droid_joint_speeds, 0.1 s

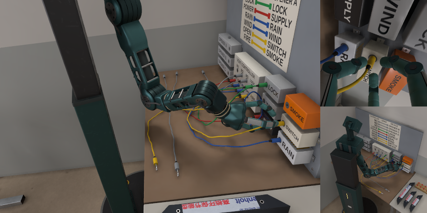R joints 64 12 107 29 -91 -24, 430 -391 139, 88 -42 -22, 11 -28 95, 28, tips 0 -22 153, 19 11 152, -19 11 152. Torso joints 677. Base. Camera -55 -872 605, 21 83 -52, 94 -31 -11

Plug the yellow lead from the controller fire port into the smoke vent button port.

[0.32, -0.19, 0.53, 0.16, -0.42, -0.07, 0.82, 0.000, 0.000, 0.000, 0.000, 0.000, 0.000, 0.000, 0.000, 0.000, 0.000, 0.000, 0.000, 0.00]
